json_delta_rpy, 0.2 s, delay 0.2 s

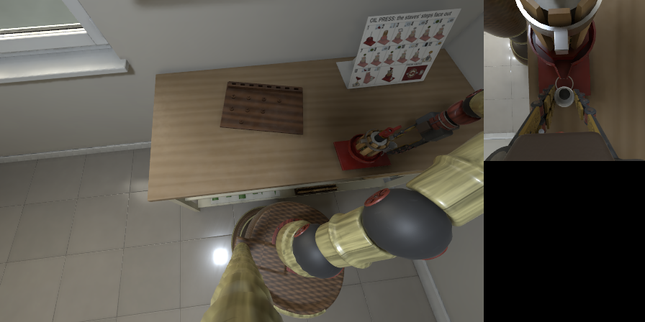R 514 -345 63, -9 23 -97, 94 34 0, 39. Base. Camera 32 199 779, 35 9 -93, 23 -97 0

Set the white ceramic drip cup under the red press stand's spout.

{"arm": {"position": {"x": -3.8, "y": 9.4, "z": -1.9}, "grip": 0.28}}
